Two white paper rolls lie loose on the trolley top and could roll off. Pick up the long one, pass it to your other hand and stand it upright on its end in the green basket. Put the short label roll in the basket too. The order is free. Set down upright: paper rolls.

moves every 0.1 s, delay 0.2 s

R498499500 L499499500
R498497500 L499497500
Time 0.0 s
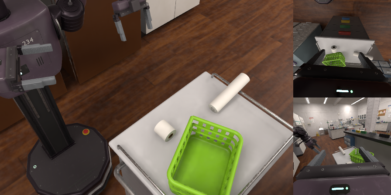C552 R438616374596507528528501404110e352672320 L489654450524590464578504562110e429615534

R499492500e500493500 L498492501e501492500
R499485501e499487501 L498485501e500485500
R498479501e500480500 L498479501e501479500
R498475501e502475498 L498474500e501476499
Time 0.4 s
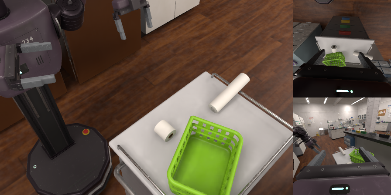C552 R438612374596507528528501404110e352668320 L489650450524590464578504562110e429611534

R498475500e502475498 L499474500e501476499
R498478500e501479500 L499478500e501479499
R499480500e500482501 L499480500e501481500
R499480500e499482501 L499481500e501481500
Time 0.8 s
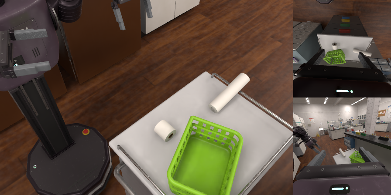C552 R438602374596507528528501404110e353657319 L489640450524590464578504562110e428602533

R498480501e499481500 L498480501e501480500
R498480501e500481500 L498479501e501480500
R498481500e500483501 L498480500e501480500
R498481500e500482501 L499481500e501480500
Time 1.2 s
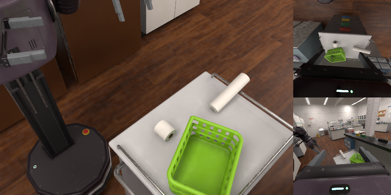C552 R438593375596507528528501404110e353648319 L489631450524590464578504562110e429593533

R498483501e499484501 L499483500e501481500
R498488501e497490503 L498488501e501485501
L498495501
hold
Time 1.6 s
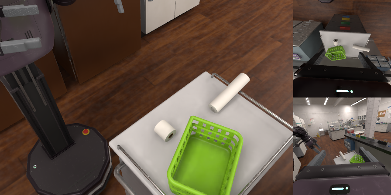C552 R438586374596507528528501404110e352642320 L488624450524590464578504562110e428585534

hold
L499499500
R499499500
L500500499499499500478
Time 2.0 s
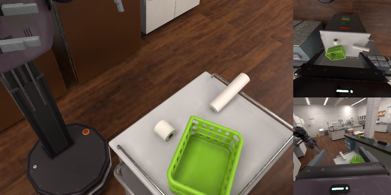C552 R438586374596507528528501404110e352642320 L489624450524590464578504562110e429585534

L505503495498496501500e515503500
L512507489496491502500e524503499
L522514480493485503500e532501495
L528518474491480505500
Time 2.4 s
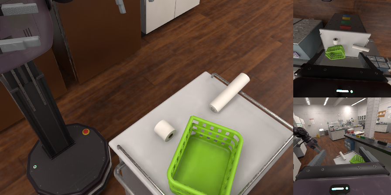C552 R438586375596507528528501404110e352642320 L493627446526589462572509569088e434586534

L531521471489478506500
L530522470488477506500
L528521471488477506500
L526520473487477506500
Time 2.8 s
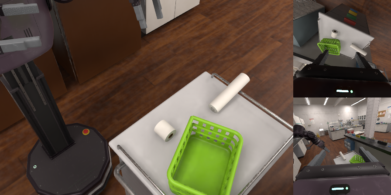C552 R439586374596507528528501404110e352642320 L505635434529586458547525584088e451587530

L523520474487477507500
L521520475486477508500
L520521475486478508500
L518521476486478508500
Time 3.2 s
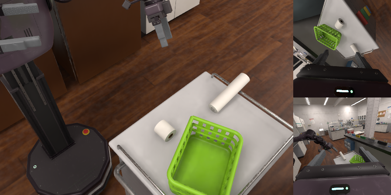C552 R438586375596507528528501404110e352642320 L517645423535581453512546588088e465592525

L516520477486479508500
L513520479485479508500
L511519480485479509500
L509519481485480509500
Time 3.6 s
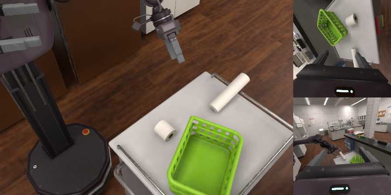C552 R439586374596507528528501404110e352642320 L525656411541575448473564572088e475598520

L507520481484481510500
L505520483484481510500
L503519484484481510500
L500519485483482510500
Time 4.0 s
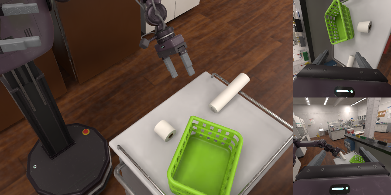C552 R438586374596507528528501404110e352642320 L529666403546569444445572543088e480604515

L498519486483482511500
L496519487483483511500
L494519487482484511500
L492519488482484512500
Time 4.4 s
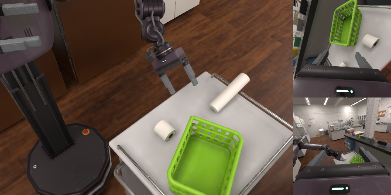C552 R438586374596507528528501404110e352642320 L529674397550563440428568511088e484609512

L490519490482484512500
L487519491482485512500
L485518492482486512500
L484518492482486512500
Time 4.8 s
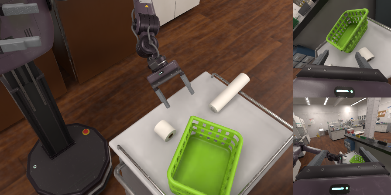C552 R438586374596507528528501404110e352642320 L525683392554555437418551475088e486615509

L482518493481486513500
L480518495481487513500
L479518496482488512500
L480516497483489511500
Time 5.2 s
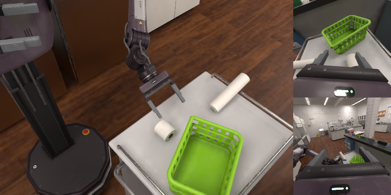C552 R438586374596507528528501404110e352642320 L518691389557548434419522446088e487624506

L484510498488492508500
L489505499493496504500
L494502500496498502500
hold
